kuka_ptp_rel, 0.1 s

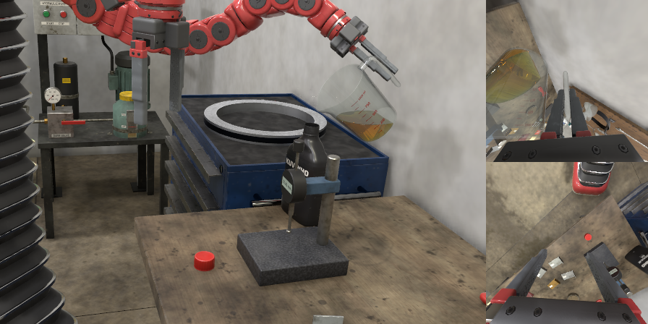R joints 47 37 -24 4 18 -40 8, 668 -251 334, 0 0 -100, 0 100 0, 80. L joints 11 24 2 14 15 -24 -74, 895 288 342, 85 -2 -53, 48 47 75, 10. Torso joints 812. Camera 1133 -922 573, -40 84 -36, 89 45 7

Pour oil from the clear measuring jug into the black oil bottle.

L: GRIP(0.5)
